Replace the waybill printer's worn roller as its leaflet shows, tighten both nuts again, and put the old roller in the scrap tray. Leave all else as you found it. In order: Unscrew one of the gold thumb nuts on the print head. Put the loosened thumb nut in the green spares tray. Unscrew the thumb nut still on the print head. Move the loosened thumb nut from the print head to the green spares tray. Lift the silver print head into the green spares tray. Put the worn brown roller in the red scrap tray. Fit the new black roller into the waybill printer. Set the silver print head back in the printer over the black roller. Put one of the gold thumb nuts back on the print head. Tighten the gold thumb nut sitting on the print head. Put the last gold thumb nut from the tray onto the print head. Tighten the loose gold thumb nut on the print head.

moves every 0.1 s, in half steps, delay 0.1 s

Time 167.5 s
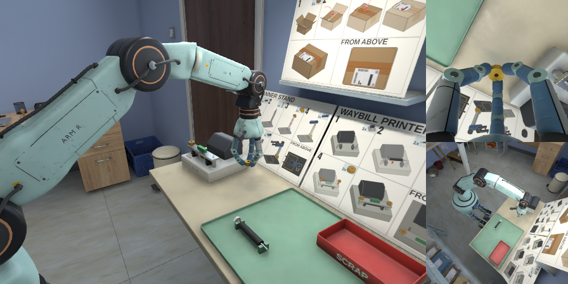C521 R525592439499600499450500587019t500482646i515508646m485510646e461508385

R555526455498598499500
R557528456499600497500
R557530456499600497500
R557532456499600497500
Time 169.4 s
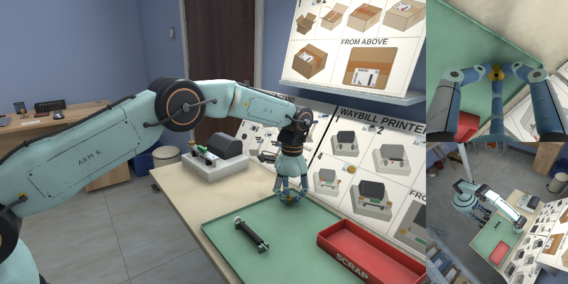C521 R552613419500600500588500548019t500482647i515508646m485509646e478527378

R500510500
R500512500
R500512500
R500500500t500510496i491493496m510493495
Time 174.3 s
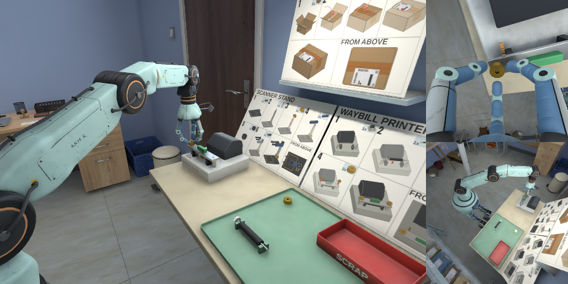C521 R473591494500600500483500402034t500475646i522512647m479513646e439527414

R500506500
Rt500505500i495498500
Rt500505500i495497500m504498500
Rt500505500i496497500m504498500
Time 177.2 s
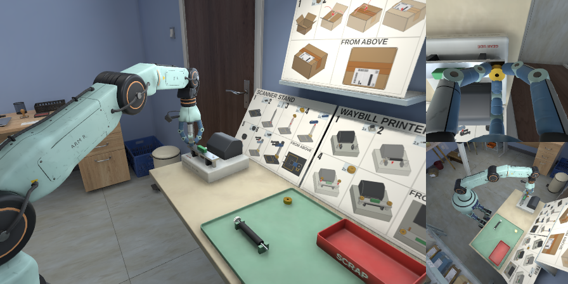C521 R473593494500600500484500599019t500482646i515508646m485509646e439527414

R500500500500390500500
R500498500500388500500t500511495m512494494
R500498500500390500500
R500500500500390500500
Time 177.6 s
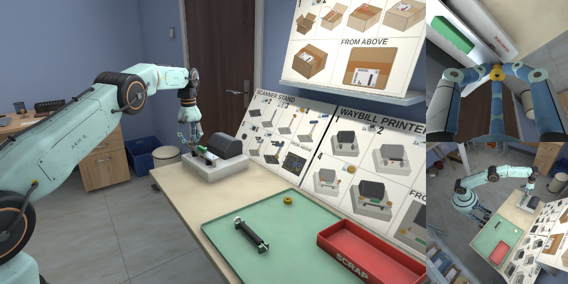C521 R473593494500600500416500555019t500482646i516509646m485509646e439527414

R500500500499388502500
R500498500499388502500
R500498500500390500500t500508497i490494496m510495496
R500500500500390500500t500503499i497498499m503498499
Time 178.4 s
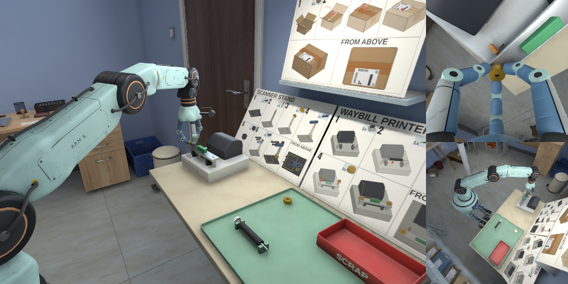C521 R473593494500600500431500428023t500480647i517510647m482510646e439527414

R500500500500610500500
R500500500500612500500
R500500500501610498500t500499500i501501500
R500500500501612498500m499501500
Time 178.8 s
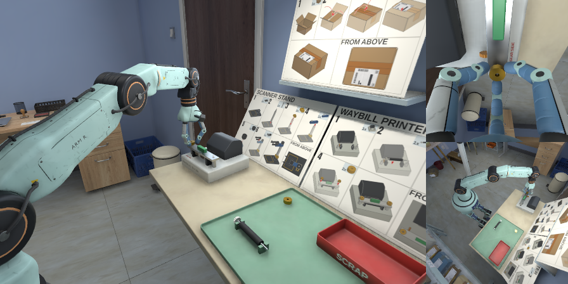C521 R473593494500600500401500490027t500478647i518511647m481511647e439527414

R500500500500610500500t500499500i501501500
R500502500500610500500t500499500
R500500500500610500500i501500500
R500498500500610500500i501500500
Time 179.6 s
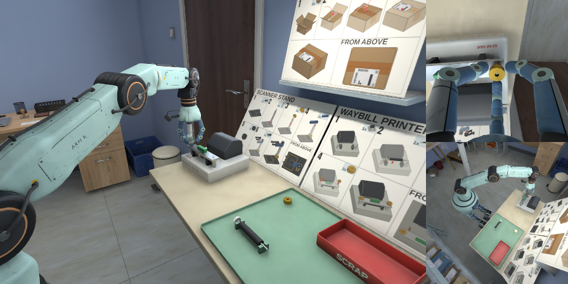C521 R473593494500600500511500599030t500477647i520512647m480512647e439527414

R500500500500610500500
R500500500500610500500
R500502500500612500500
R500500500500608500500
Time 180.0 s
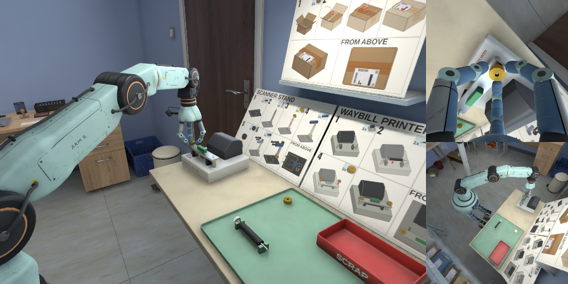C521 R473593494500600500581500558030t500477647i520512647m480512647e439527414

R500500500501610498500
R500500500501610498500
R500498500500610500500
R500500500500612500500
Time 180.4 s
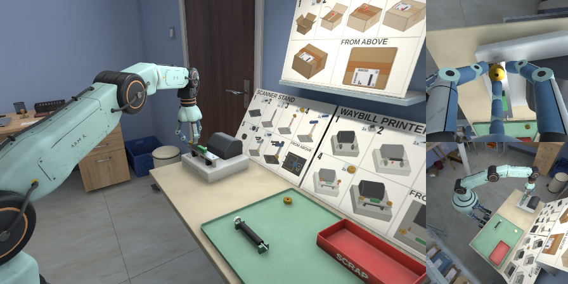C521 R473593494500600500598500480030t500477647i520512647m480512647e439526414

R502500501501610498500
R500500500501612498500
R500500500500610500500t500505500i495497500m504497500
R500500500500610500500
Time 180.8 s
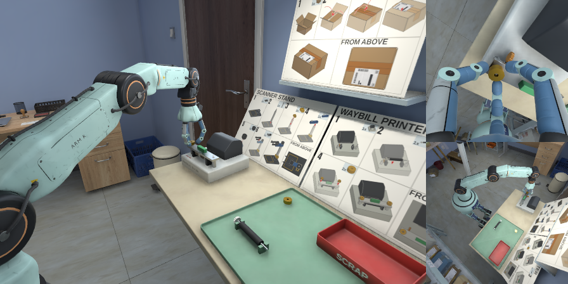C521 R473593494500600500550500414030t500477647i520512647m480512647e439526414

R500500500500602500500t500505500m504497500
R500500500500564500500t500501500i495497500m501500500
R500500500498522499500t500502499i498499499m502499499
Rt500505497i492497496m507496496
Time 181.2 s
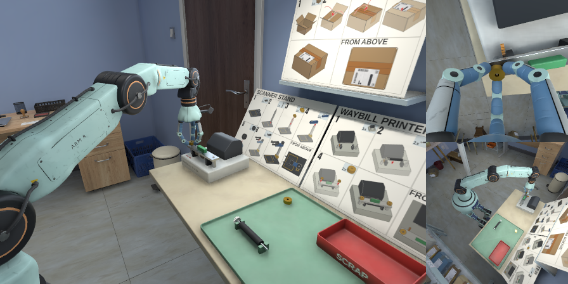C521 R473593494500600500484500401022t500481647i517509647m483510647e439527414

R500500500500500500500t500510496i488495494m513492494
R500500500t500511495i485493492m515491492
R500500500500492500500t500510496m514491493
R500498500500454500500i486494493
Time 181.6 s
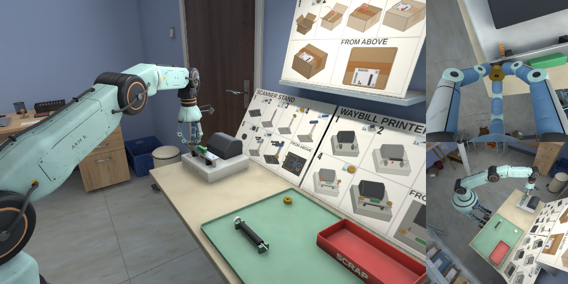C521 R473593494500600500482500402019t500483646i515508646m484510646e439527414

R498498499500412500500
R498500499500392500500
R500500500499390502500
R500498500499390502500
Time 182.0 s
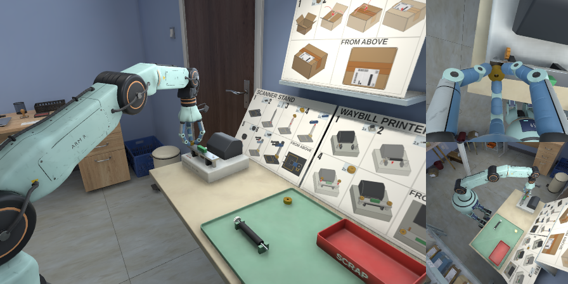C521 R473593494500600500537500407019t500482646i515508646m484509646e439527414

R498498499499390502500
R498500499500390500500
R499500497502388501500
R501498498499388502500
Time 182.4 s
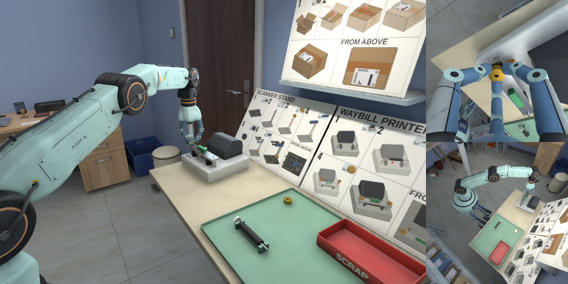C521 R473593494500600500593500464019t500482646i515508646m484509646e439527414

R501500498499390502500
R501500498500390500500
R501498498500390500500
R501498498499390502500
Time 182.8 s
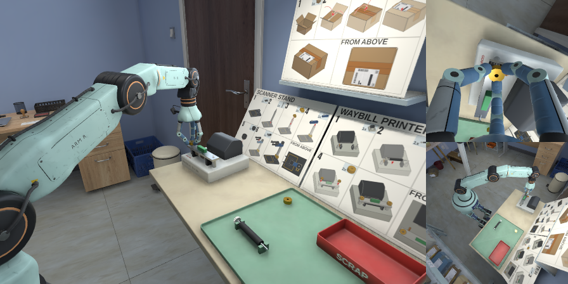C521 R473593494500600500589500546019t500482646i515508646m484509646e439527414

R503500499499388502500i486495493
R503500499500388500500
R503498499500390500500
R503500499500390500500
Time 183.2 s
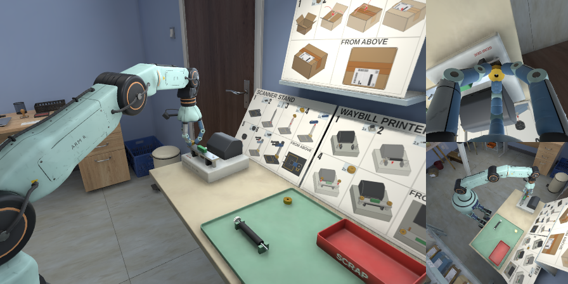C521 R473593494500600500526500597019t500482646i515508646m484509646e439527414

R503500499500390500500
R503498499500392500500
R504500500500390500500
R503500502500388500500
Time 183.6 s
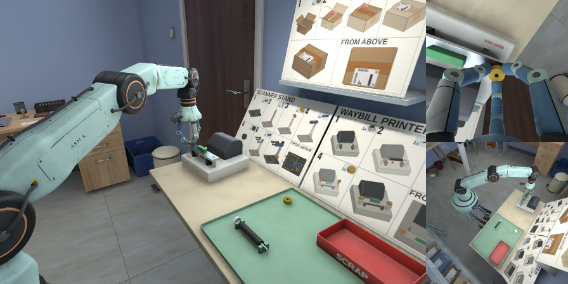C521 R473593494500600500446500584019t500482646i515508646m484509646e439526414

R502500501500388500500
R502500501500390500500
R502500501500390500500
R501500503500388500500
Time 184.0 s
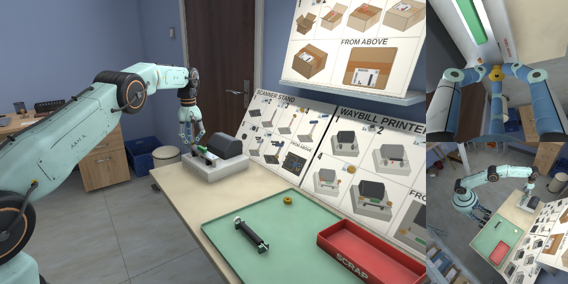C521 R473593494500600500401500517019t500483646i515508646m484509646e439526414

R501500503500390500500t500507497i489496495m511494495
R501500503499388502500t500502499i496499498m504498498
R499500502499402502500t500499500i501500500m499500500
R499500502500480500500t500497500i503501500m497501500
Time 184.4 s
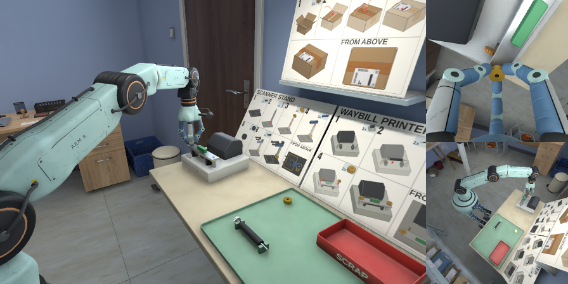C521 R473593494500600500415500447019t500482646i515509646m484509647e439527414

R500500500501566498500t500496500i504502500m497502500
R500500500501604498500m497502500
R500500500500610500500
R500500500500612500500t500499500i501501500
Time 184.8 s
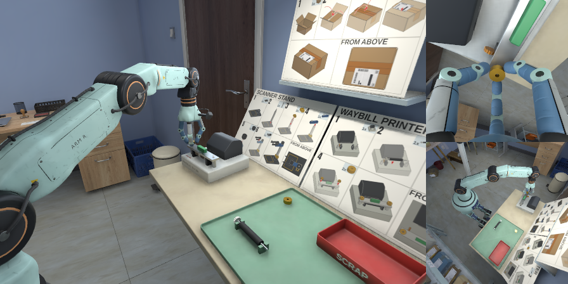C521 R473593494500600500409500460027t500478646i519510647m481511647e439527414

R500500500500610500500t500499500
R500500500500610500500
R500500500500612500500
R500500500498612499500
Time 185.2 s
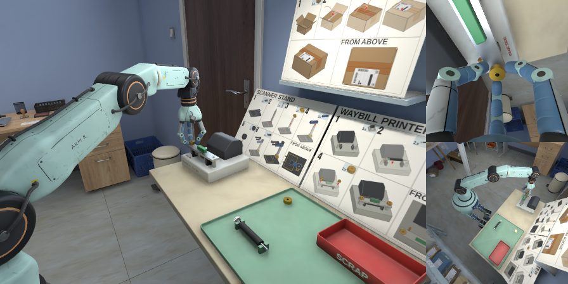C521 R473593494500600500409500541030t500477646i520511647m479512647e439527414

R500500500499610497500
R500500500501612498500
R500498500500610500500
R500500500500610500500
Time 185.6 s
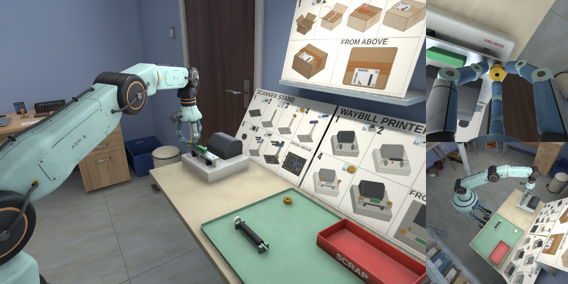C521 R473593494500600500470500595030t500477646i520511647m479512647e439527414

R500502500500610500500
R500500500501612498500
R501500498501610498500
R500500500500610500500
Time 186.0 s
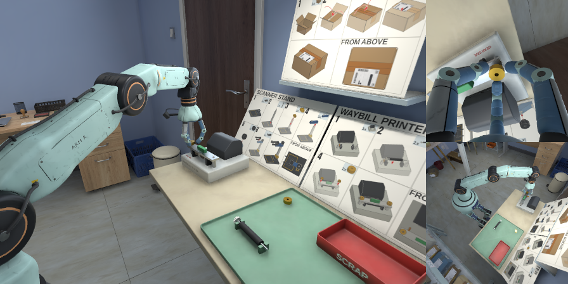C521 R473593494500600500551500586030t500477646i520511647m479512647e439527414

R500500500500612500500
R500500500501610498500
R500498500501612498500
R500500500500610500500
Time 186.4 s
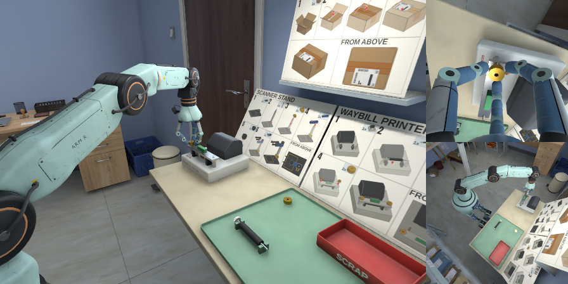C521 R473593494500600500598500521030t500477646i520511647m479512647e439527414

R500502500500610500500
R500500500501610498500
R500498500501612498500
R500500500500612500500
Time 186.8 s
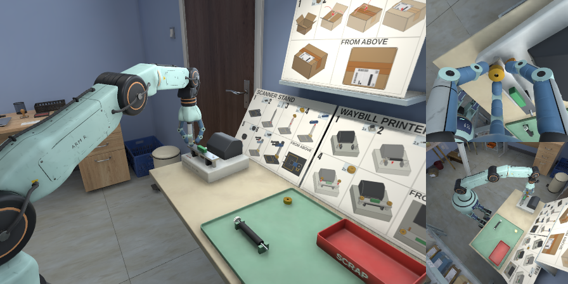C521 R473593494500600500581500442030t500477646i520511647m479512647e439527414

R500502500500608500500t500504500i496498500m505497500
R500500500501610498500
R500498500501602498500t500504500i496497500m505497500
R500500500500564500500t500505500i495497500m505497500
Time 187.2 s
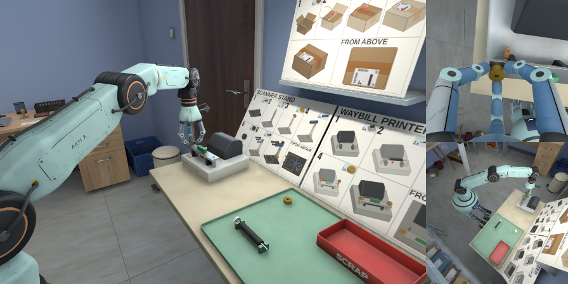C521 R473593494500600500510500401024t500480646i518510647m482510647e439527414

Ri499500500m501499499
Rt500502499i495498498m505496497
Rt500506496i490495494m510493494
R500500500500492500500t500510495i485492492m515490492
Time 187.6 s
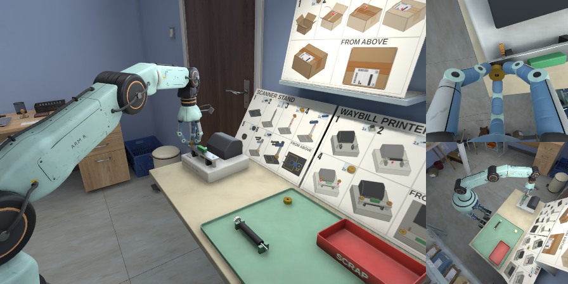C521 R473592494500600500482500402021t500482647i517509647m484510647e439527414

R500500500500454500500t500510495
R500500500500412500500i486493493
R499498502500394500500
R499498502500390500500i487493493
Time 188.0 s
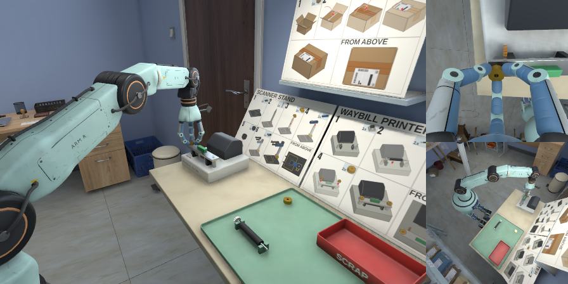C521 R473593494500600500516500401019t500482646i515509646m484509647e439527414

R500500500499388502500
R500498500499388502500
R498498499500390500500
R498500499500390500500
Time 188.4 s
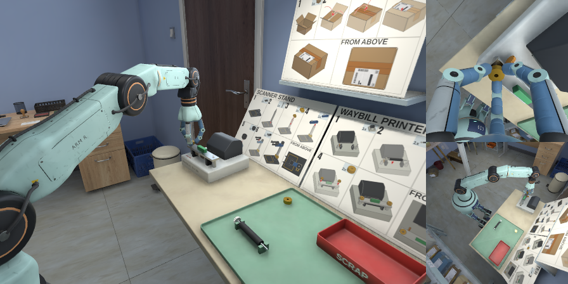C521 R473593494500600500584500446019t500482646i515509646m484509647e439528414

R501500498499390502500
R501498498499390502500
R501498498500390500500
R501500498500388500500
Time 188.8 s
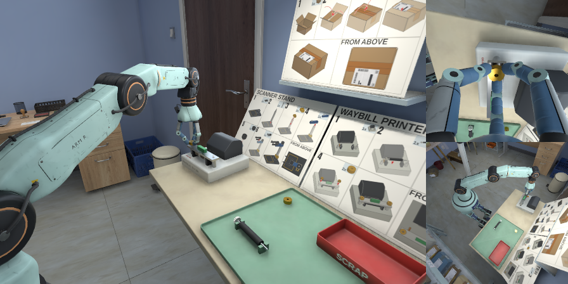C521 R473593494500600500597500526019t500482646i515509646m485509647e439527414

R501498498499390502500
R501498498499388502500
R501500498500390500500
R501500498500388500500
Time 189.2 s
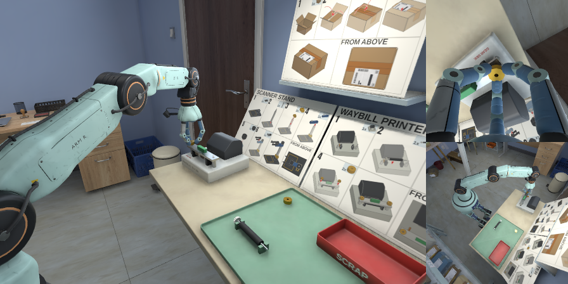C521 R473593494500600500546500589019t500482646i515509646m485509647e439527414

R503498499499390502500
R503498499499390502500i488492493
R503500499500388500500
R503500499500388500500
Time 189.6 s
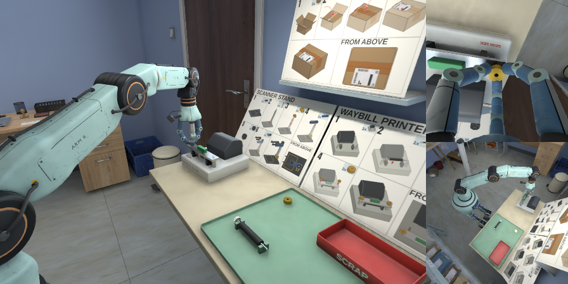C521 R473593494500600500465500594019t500482646i515508646m485509647e439527414

R503498499500390500500
R503498499500390500500
R503500499500390500500
R502500501500390500500
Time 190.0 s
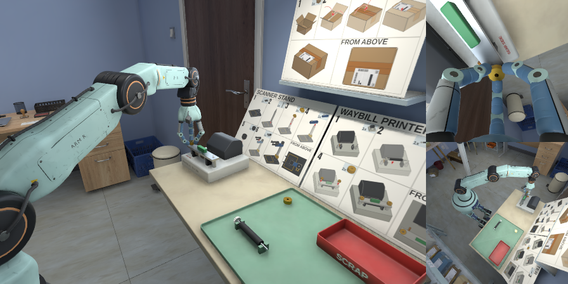C521 R473592494500600500411500545019t500482646i516508646m485509647e439527414

R502498501500390500500
R502498501500390500500t500507497i490494495m510493495
R502500501500390500500t500503499i496498498m504498498
R502500501500404500500t500499500i501500500m499500500
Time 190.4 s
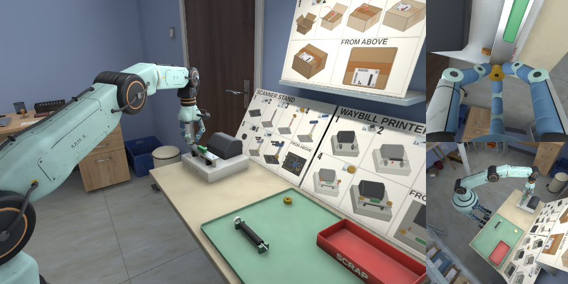C521 R473592494500600500411500455019t500482646i516508646m485509647e439527414

R502500501500480500500t500497500i503501500m498501500
R500500500500566500500t500496500i503501500m497502500
R500500500500604500500
R500500500501612498500t500499500
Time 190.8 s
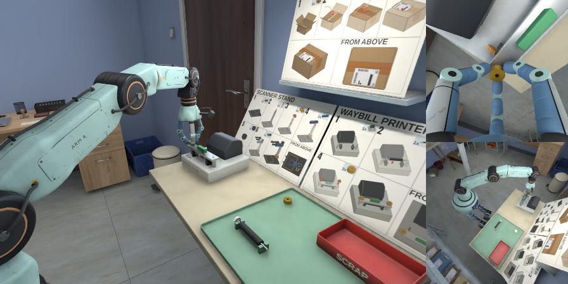C521 R473592494500600500419500441025t500479646i518509647m482511647e439527414

R500500500501610498500i501501500m498501500
R500500500500610500500t500499500i501501500
R500500500500612500500i501501500m499500499
R500500500500612500500i501501500
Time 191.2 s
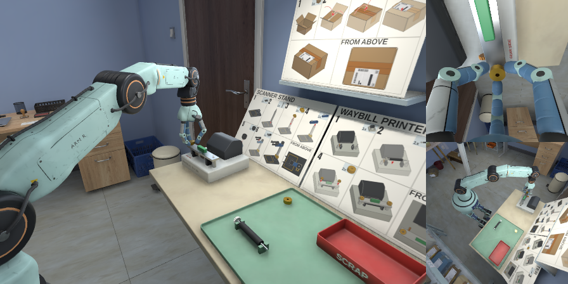C521 R473592494500600500401500510028t500478646i519510647m480512647e439527414

R500500500500610500500
R500500500500612500500
R500500500500610500500
R500500500500612500500
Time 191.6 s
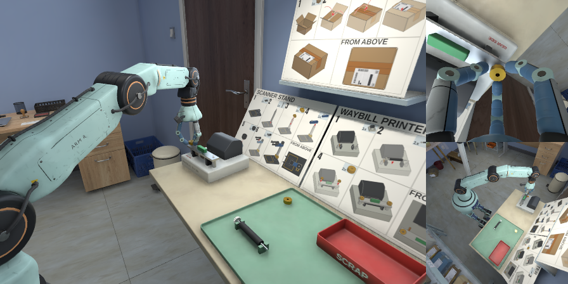C521 R473592494500600500450500587030t500477646i520511647m480512646e439527414

R500500500500612500500
R500500500501610498500
R500500500501610498500
R500500500500612500500
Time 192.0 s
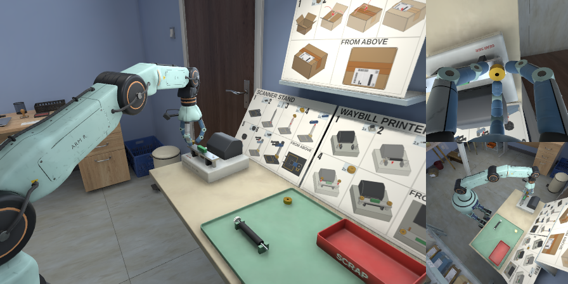C521 R473592494500600500531500595030t500477646i520511647m480512646e439527414

R500500500500610500500
R500500500500610500500
R500500500500612500500
R500500500500612500500
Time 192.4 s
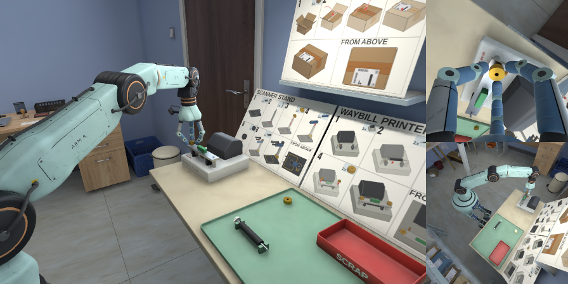C521 R473592494500600500591500541030t500477646i520511647m480512646e439527414

R500500500501610498500
R500500500501610498500
R500500500500612500500
R500500500500610500500
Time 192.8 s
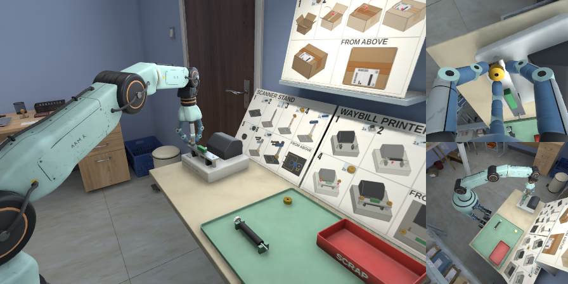C521 R473592494500600500591500459030t500477646i520511647m480512646e439526414

R500500500498610499500
R500500500501610498500t500504501i496498500m503498501
R500500500501610498500
R500498500500602500500t500504500i495498500m504498500
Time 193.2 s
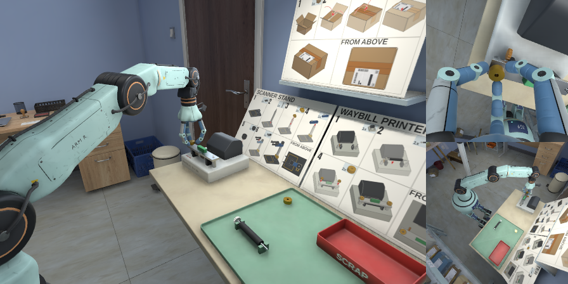C521 R473593494500600500531500405029t500478646i520511647m480512646e439527414

R500502500500564500500t500506500i495498500m505497500
R500502500500522500500t500504500i495497500m505497500
R500500500t500503498i497498498m503497498
Rt500506496i492495495m508494495
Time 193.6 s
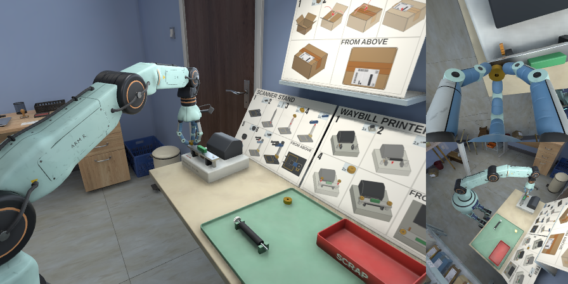C521 R473592494500600500482500402021t500482648i516509647m483510648e439526414

R500502500500492500500t500511494i487493492m513491492
R500500500500454500500i486493493
R502498501500412500500t500508497i491495496m509494496
R500498500500392500500i492494496m510494495
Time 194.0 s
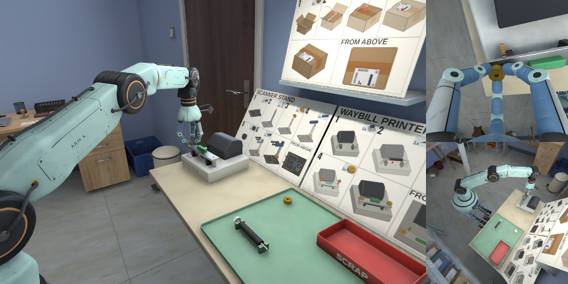C521 R473593494500600500496500400019t500482646i514509646m484509646e439527414

R500498500500388500500t500509496i491492495m512494494
R500498500500388500500t500510495i490491494m513493493
R500498500500390500500t500511495i489491493m514493493
R500498500499390502500
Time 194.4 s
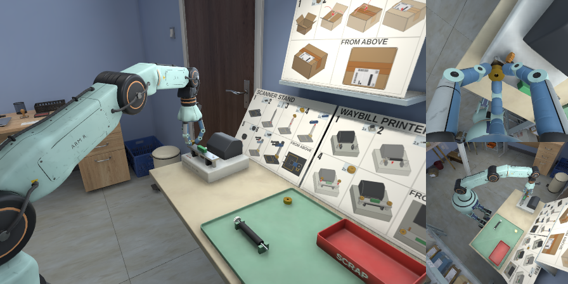C521 R473592494500600500571500429019t500482646i514509646m484509646e439527414

R500498500499390502500
R500498500500388500500
R500498500500388500500
R501498498499390502500
